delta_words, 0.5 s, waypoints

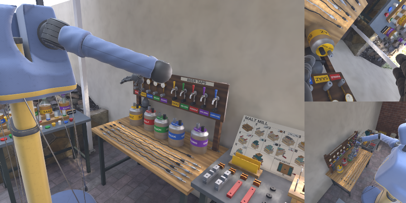R -177 396 1618, -47 67 57, -82 -57 -2, 152, tips 0 -92 177, 15 90 178, -15 90 178. Base. Camera 845, 1 31 95, 100 -2 0

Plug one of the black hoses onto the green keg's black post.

R left 167 down 91 away 62 tipnear 8 ccw 22 tipright 21t500500500i500500500m500500500 B500500500
